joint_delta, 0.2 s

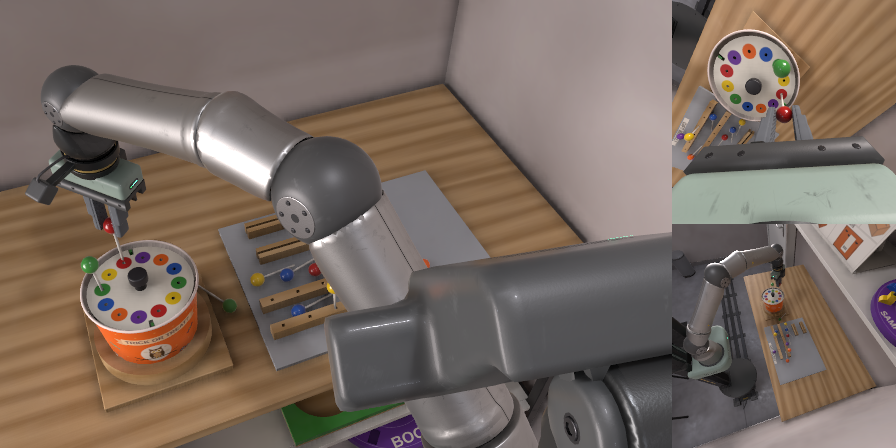R joints -24 38 9 68 -5 72 78, 590 309 233, 4 3 -100, 71 71 5, 22. Torso joints 527. Camera -118 286 944, 61 -28 -74, -39 -92 3

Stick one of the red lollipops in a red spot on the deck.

R502498501505502495499478
